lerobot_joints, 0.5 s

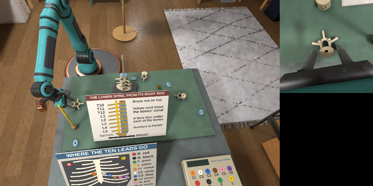R joints -35 6 111 24 73 63, 497 407 37, -33 25 -91, 61 79 0, 61. Base. Camera 672 1024 989, -45 -29 -84, -60 80 4
{"j1.pos": -34.6, "j2.pos": 5.8, "j3.pos": 110.7, "j4.pos": 24.1, "j5.pos": 72.9, "j6.pos": 63.1, "grip.pos": 56, "forward.pos": 0.0, "left.pos": 0.0, "turn_left.pos": 0.0}

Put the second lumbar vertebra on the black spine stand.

{"j1.pos": -34.6, "j2.pos": 6.0, "j3.pos": 111.3, "j4.pos": 24.2, "j5.pos": 72.0, "j6.pos": 62.7, "grip.pos": 56, "forward.pos": 0.1, "left.pos": 0.1, "turn_left.pos": 0.0}
